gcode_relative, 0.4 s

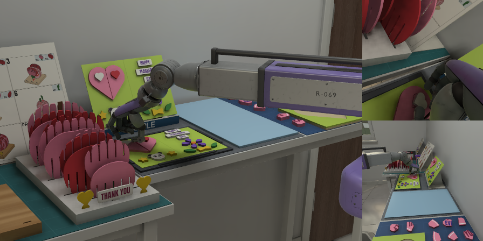R 748 197 12, 0 0 -100, 98 21 0, 16, tips 17 23 104, 17 72 106, 6 36 87, -9 31 79, -19 32 70. Base. Camera -303 1308 601, 58 -75 -33, -78 -62 2

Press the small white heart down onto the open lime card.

G91 G1 X0.0 Y0.3 Z-7.8 A0.0 B0.0 C0.0 S7.3
M100 (thumb) 1.0 5.4 -0.4
M100 (index) 1.2 -7.8 -1.0
